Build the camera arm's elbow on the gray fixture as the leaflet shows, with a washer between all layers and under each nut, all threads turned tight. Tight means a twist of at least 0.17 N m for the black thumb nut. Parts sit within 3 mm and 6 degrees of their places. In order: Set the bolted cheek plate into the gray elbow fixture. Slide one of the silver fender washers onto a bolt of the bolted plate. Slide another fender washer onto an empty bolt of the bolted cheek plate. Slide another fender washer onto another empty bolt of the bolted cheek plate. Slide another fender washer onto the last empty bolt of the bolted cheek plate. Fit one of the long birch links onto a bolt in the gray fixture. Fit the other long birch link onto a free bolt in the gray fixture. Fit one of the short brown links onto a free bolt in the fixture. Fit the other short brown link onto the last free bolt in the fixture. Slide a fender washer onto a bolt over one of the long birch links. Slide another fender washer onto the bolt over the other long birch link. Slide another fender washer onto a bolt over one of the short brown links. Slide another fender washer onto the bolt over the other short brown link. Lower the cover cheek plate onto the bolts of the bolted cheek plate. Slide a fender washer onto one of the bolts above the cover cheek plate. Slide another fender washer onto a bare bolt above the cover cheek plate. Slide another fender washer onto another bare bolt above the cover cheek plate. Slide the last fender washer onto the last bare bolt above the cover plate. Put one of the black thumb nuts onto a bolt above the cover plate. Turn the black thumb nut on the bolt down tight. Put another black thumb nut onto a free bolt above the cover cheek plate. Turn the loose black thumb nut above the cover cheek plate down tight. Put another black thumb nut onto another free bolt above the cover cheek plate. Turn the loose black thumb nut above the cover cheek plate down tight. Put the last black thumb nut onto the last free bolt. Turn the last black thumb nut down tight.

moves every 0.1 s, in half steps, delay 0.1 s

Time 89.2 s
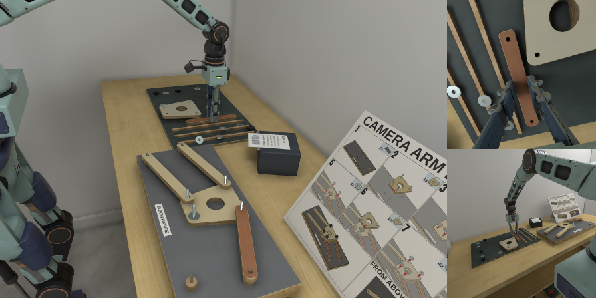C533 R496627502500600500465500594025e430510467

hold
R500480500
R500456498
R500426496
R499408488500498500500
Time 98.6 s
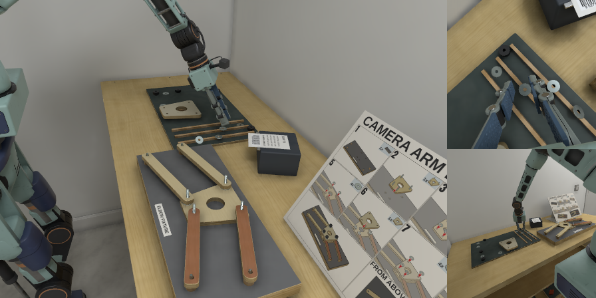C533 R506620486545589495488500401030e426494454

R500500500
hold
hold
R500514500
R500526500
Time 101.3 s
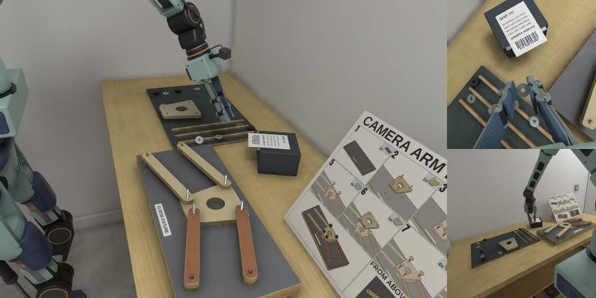C533 R506605457543589487469501405023e419483438

R500500392500522502500
R502500388500522502500
R502500388498520500500
R500502390498520500500
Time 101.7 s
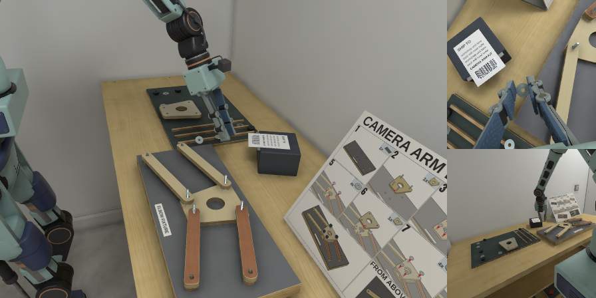C533 R507605433540589480455500411023e418482430

R500500392500522500500
R502500394500520500500
R502504404498518500500
R500510436498512498500
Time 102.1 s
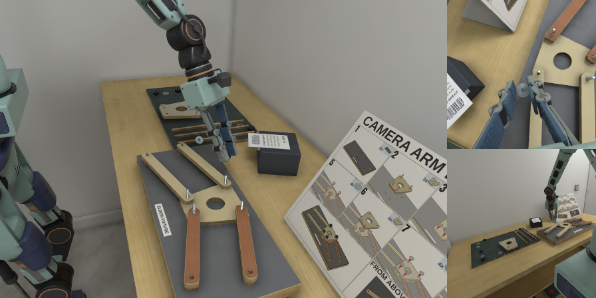C533 R507605409536589474442500419023e418482422

R500516470500506498500
R501512488
R502506496
R500502500
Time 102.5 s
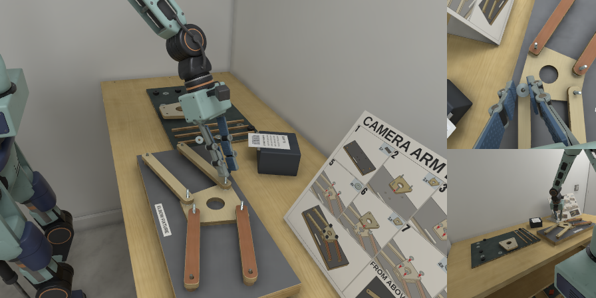C533 R507608400536589471437500423023e420484419

hold
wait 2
R502502502
R502506502
R502508502
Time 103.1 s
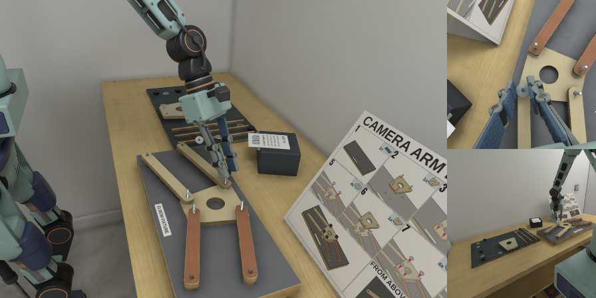C533 R507608400536589471437500422023e420485419

R500506500
R500508500
R500512500
R500520500
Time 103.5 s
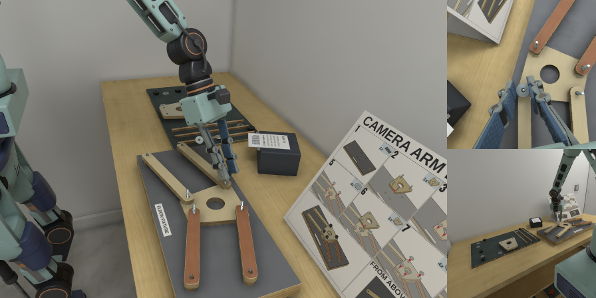C533 R507610400536589471437500422023e421485420

R500524500
R500520502
R500510500
hold
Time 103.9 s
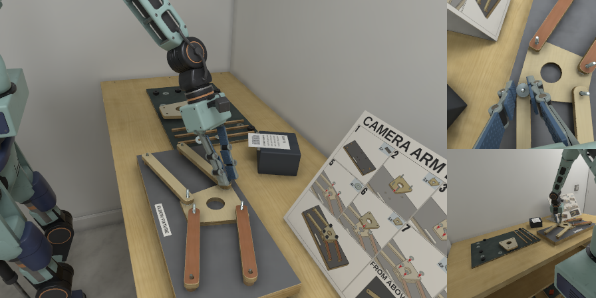C533 R507615400536589471437500422023e423488421

hold
hold
R500500500500500502510
R500500500500500502507
hold
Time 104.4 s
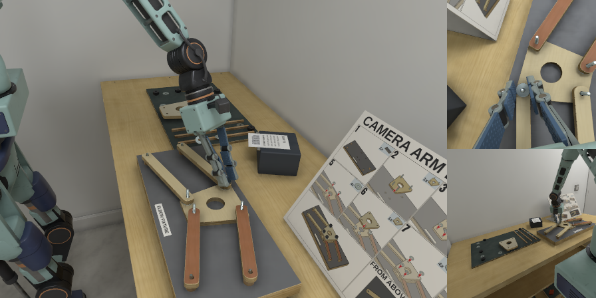C533 R507615400535589471437500422023e423488420

hold
R500488500
R500466500
R493454518
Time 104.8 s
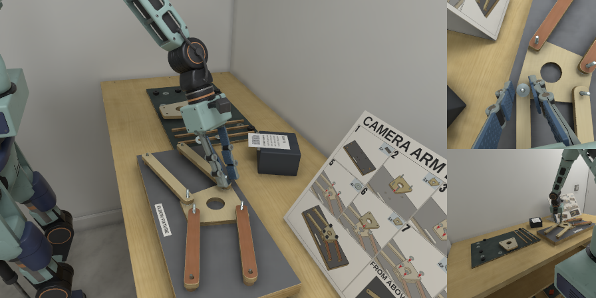C533 R507614400535589471437500423030e423488420

R479454547502500502500
R468466576504500504500
R457484592504500506500
R454498598504500506500
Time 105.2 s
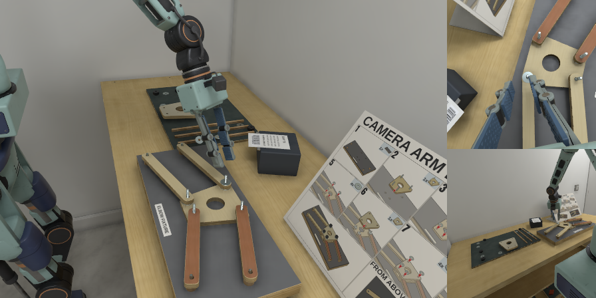C533 R503605409534590473437500422030e417481422

R454502602504500506500
R454500600506500506500
R454500600506500506500
R454500598
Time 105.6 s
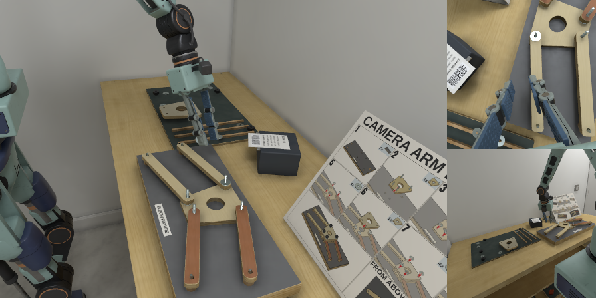C533 R493605431530592475437500422030e413477431

R454500600
R454500600
R454500600
R454502600498500500500
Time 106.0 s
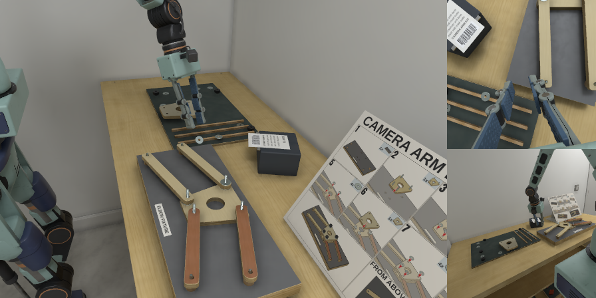C533 R483604452529593477437500422030e410475441

R456502600496500498500
R456502600496500494500
R456500600494500492500
R454500600493500490500
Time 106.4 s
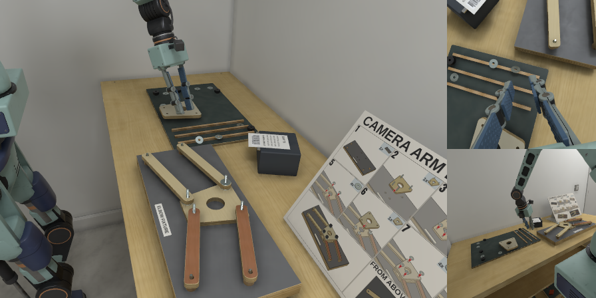C533 R473605474531591475437500422030e407476453

R454502600491498489500e488520565
R454502598489498487500e490526568
R456502598489500485500e486532575
R456502600489500485500
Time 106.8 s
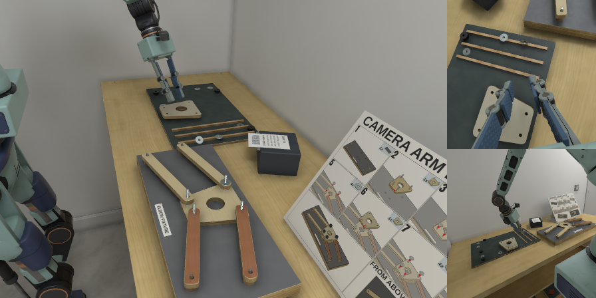C533 R463605495539586468437500422030e404480468

R456502600489500485500
R456504598487500483500
R456512598487500483500
R463532582491498487500
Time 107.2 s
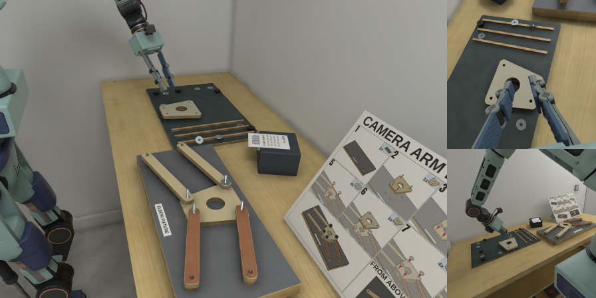C533 R454605517548578460437500422030e399489486

R475562553494498492500
R489570525496500496500
R497554510
R500530502
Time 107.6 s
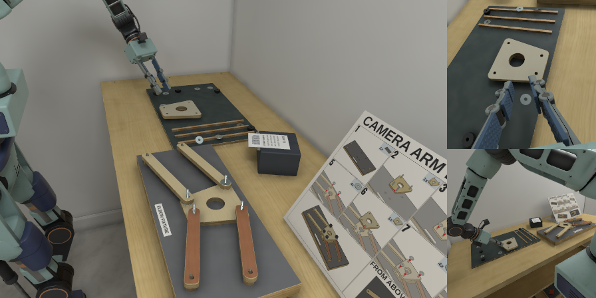C533 R448616530554572456437499422030e396504500

R500514500502498500500
hold
hold
hold
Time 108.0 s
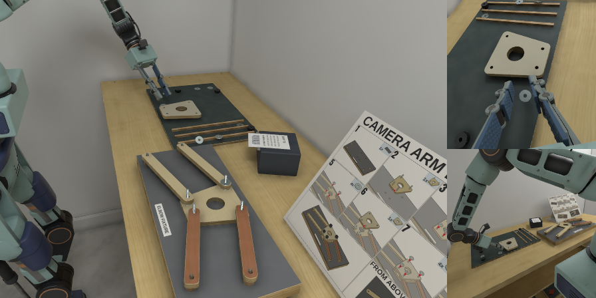C533 R448620530554572456437500422030e396507502

R500518500
R498536502
R498538504
R500526502502500498500
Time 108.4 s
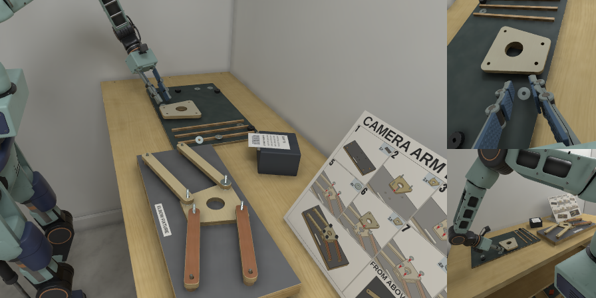C533 R448625531554572456437500422030e397510503

R500514500
R500506500
hold
hold
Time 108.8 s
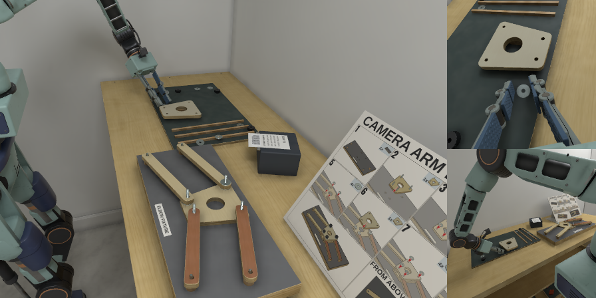C533 R448627531555572457437501422030e396512504

hold
R500504500500500502493
hold
R500502500500500500492
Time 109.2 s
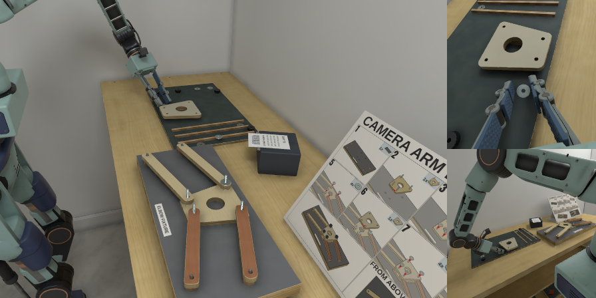C533 R448627531554572457437500422027e397512504

hold
hold
R498502496
R496502494502500500496
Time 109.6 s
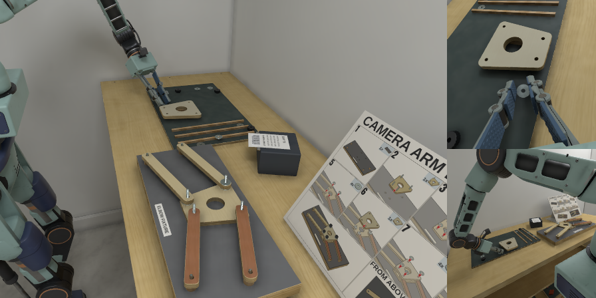C533 R448627531555572457437500422023e396512504

R496502496
hold
hold
R500482500
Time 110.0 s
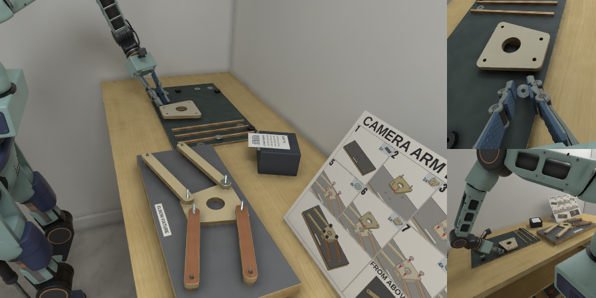C533 R447627530555572457437501422023e396511504

R500458500
R500426498
R503408490500502502500
R510414463502504506500
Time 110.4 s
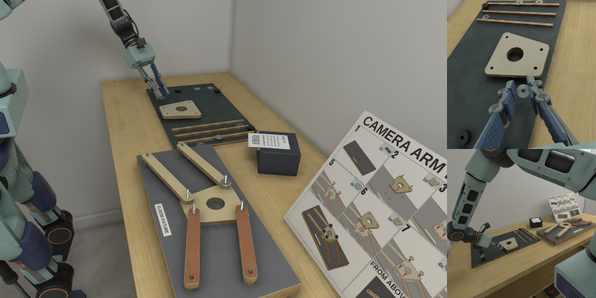C533 R447616530555572458438501422023e395505501

R518436435506508508500
R525466413507510510500
R526488403509512511500
R526500399509512513500e526456429
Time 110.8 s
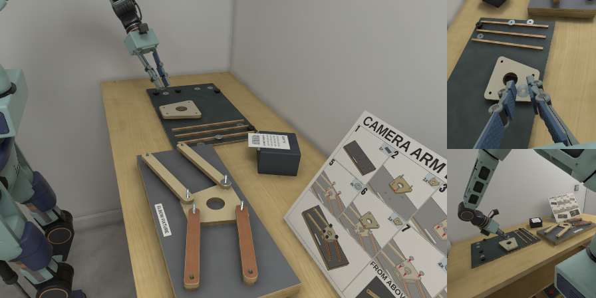C533 R451605515547578458433501426023e397489488

R526500399509512513500e524460427
R526500399509512511500
R526498399509512511500
R526498399510510509500
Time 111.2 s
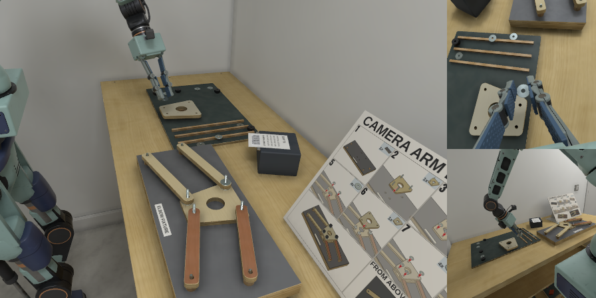C533 R457605493537584461427501432023e401480473

R528500397508510506500
R528500399506512506500
R528500401504512504500
R526500399502510502500
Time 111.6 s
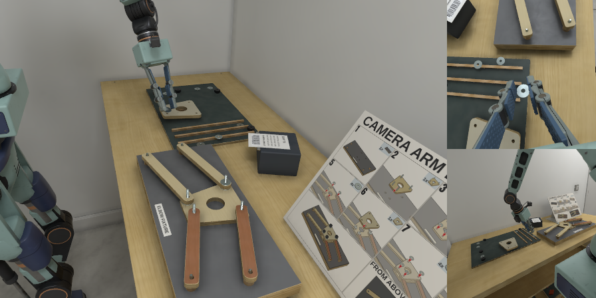C533 R463605471529588463422500438023e403475459

R526500399500510500500
R528498397498512498500
R528500399496512498500
R526500399494510496500
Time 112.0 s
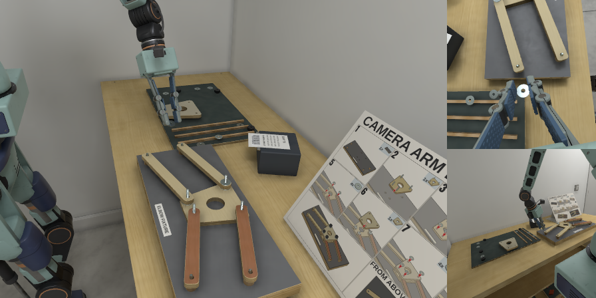C533 R468605449526588461417501445023e404473450

R526502399492510496500
R528502397490510493500
R528500397488512493500
R528500399486512491500
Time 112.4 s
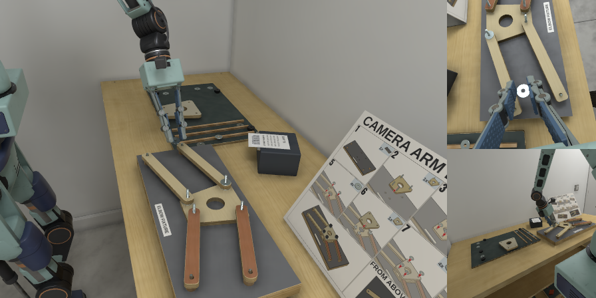C533 R474605426526585454413501451023e407474446

R528500399484510491500
R528502397484510493500
R528500399484510493500
R526500403484510493500
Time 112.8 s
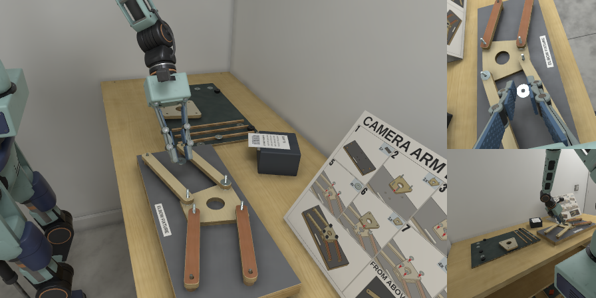C533 R480605404526578443409500459023e412477444

R521502413486510493500
R515508441490506495500e525522489
R510512473e516516495
R505510490498500498500e510510501
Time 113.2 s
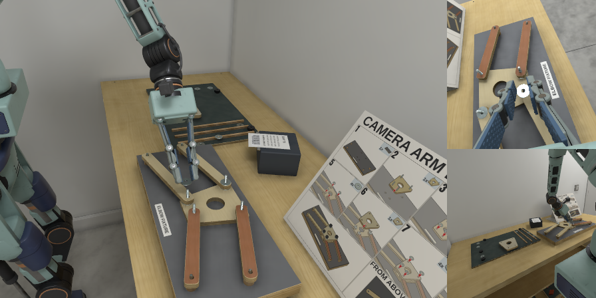C533 R484607388525572436407500464023e418483442

hold
hold
hold
R502504496
R502508494
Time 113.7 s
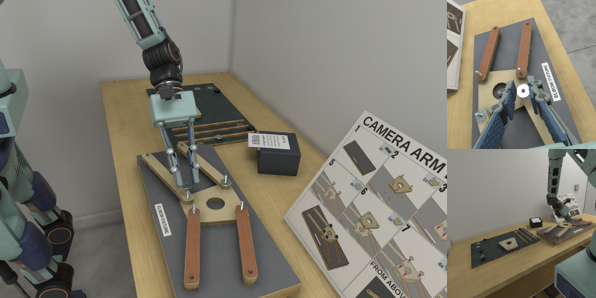C533 R485607388526572435407501464023e419484442

R502508496
R500508500
R500508500
R500512500
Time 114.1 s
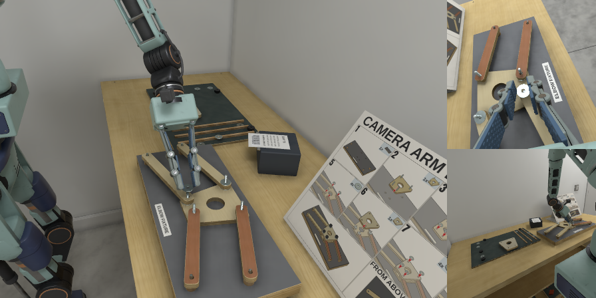C533 R485609387526572435407501464023e421485442

R500522500
R500530500
R500524500
R500510500
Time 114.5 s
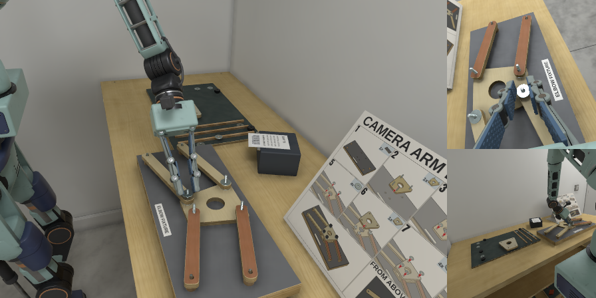C533 R485614387526572435407501464023e423488443

R500502500
hold
hold
R500500500500502500510
R500500500500502500508
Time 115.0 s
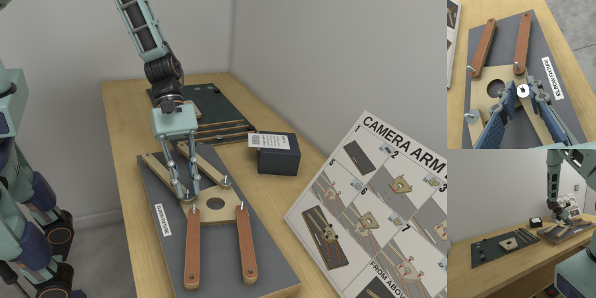C533 R485615387526572435407501464023e424489443

R500500500500500500500
hold
R500488500
R500466500
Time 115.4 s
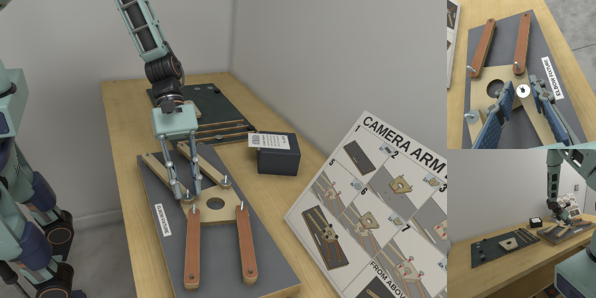C533 R485615387525572435407501465031e424489443

R495454516502498500500
R489454547506492502500
R483468579508488504500
R478484597510486507500
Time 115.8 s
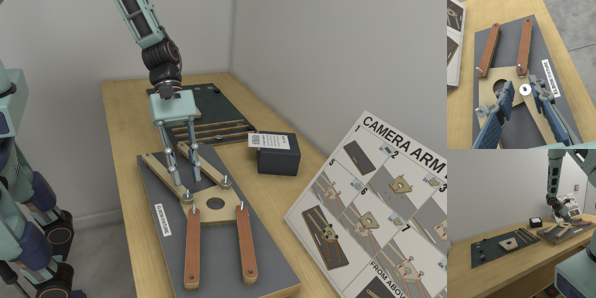C533 R484607391527573438408501462031e418482442

R476498607512484507500
R476502607512484507500
R476500609514484509500
R476500607514484509500
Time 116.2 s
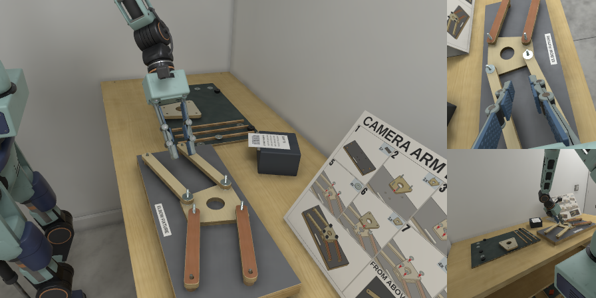C533 R479605413530579447413501452031e410476446

R476500605512484509500
R474500607510484509500
R476500607510484507500
R476502605510484507500
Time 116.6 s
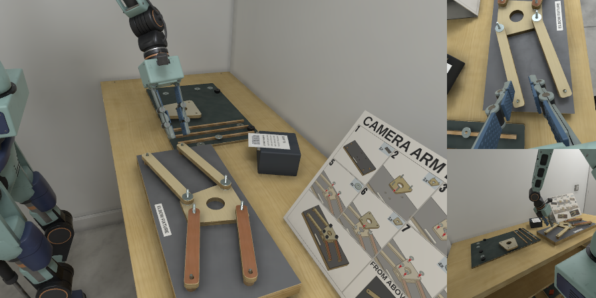C533 R474604437531585457419500441031e405473448

R476502605506484506500
R476500607504484504500
R476500607504484502500
R476500607504484502500
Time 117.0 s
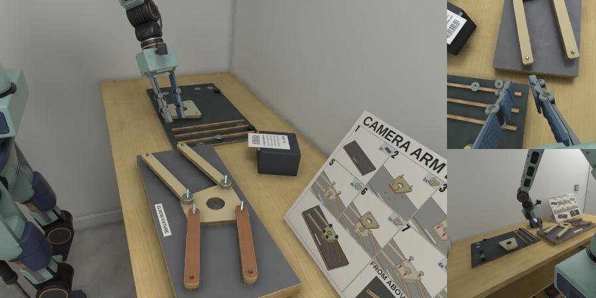C533 R468605460533588465427500432031e403473453

R476502607502482502500
R476502607500482500500
R476500607498484498500
R476500607496484496500
